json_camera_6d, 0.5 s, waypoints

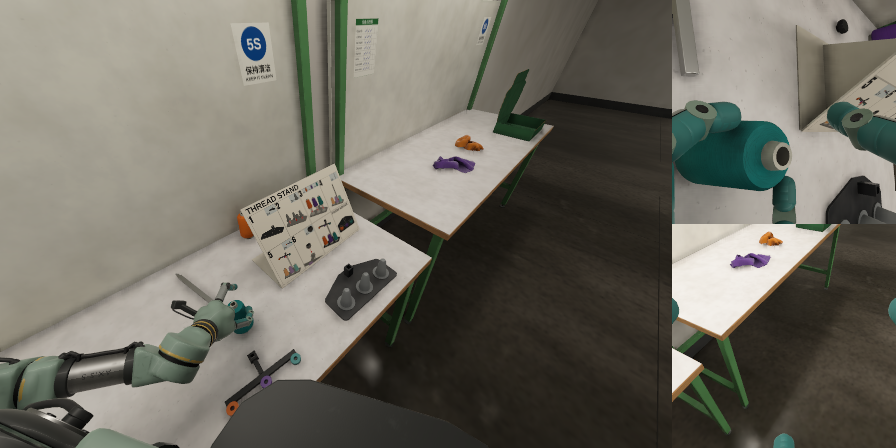R 568 35 316, 27 -32 91, 78 63 -1, 142, tips 0 -82 147, 71 41 147, -71 41 147. L -280 216 679, 0 -10 100, 0 -100 -10, 66, tips 0 41 147, 35 -20 147, -36 -20 147. Base. Head 15 40. Camera 723, 0 -76 -65
{"right": {"position": [0.568, 0.035, 0.316], "rotation": [0.565, -0.709, -0.422, 0.779, 0.627, -0.012], "gripper": 0.142, "thumb": [0.000, -0.082, 0.147], "index": [0.071, 0.041, 0.147], "middle": [-0.071, 0.041, 0.147]}, "left": {"position": [-0.280, 0.216, 0.679], "rotation": [-1.000, 0.002, 0.002, -0.002, -0.995, -0.097], "gripper": 0.066, "thumb": [0.000, 0.041, 0.147], "index": [0.035, -0.020, 0.147], "middle": [-0.036, -0.020, 0.147]}, "base": [0.000, 0.000, 0.000], "head": [0.259, 0.704]}

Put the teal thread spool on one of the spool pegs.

{"right": {"position": [0.568, 0.035, 0.316], "rotation": [0.565, -0.709, -0.422, 0.778, 0.628, -0.012], "gripper": 0.142, "thumb": [0.000, -0.082, 0.147], "index": [0.071, 0.041, 0.147], "middle": [-0.071, 0.041, 0.147]}, "left": {"position": [-0.280, 0.227, 0.687], "rotation": [-1.000, 0.002, 0.002, -0.002, -0.995, -0.096], "gripper": 0.066, "thumb": [0.000, 0.041, 0.147], "index": [0.035, -0.021, 0.147], "middle": [-0.036, -0.021, 0.147]}, "base": [0.000, 0.000, 0.000], "head": [0.259, 0.704]}
